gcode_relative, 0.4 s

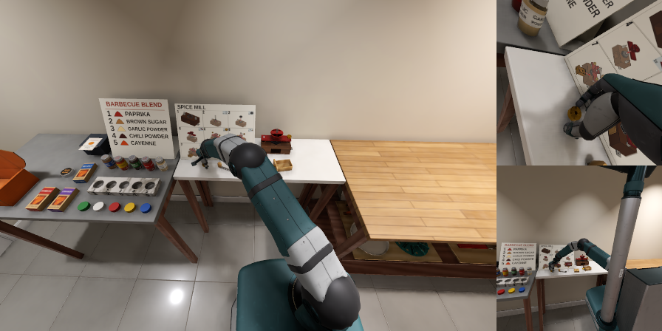R 663 416 16, 0 0 -100, 84 55 0, 23, tips 15 20 124, 15 73 126, 6 43 75. Base. Head 0 49. Camera 18 173 747, 66 0 -75, 0 -100 0

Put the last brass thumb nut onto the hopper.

G91 G1 X0.0 Y0.0 Z0.0 A0.0 B0.0 C0.0 S11.8
M100 (thumb) 0.5 6.9 -0.6
M100 (index) 0.2 -9.4 0.1
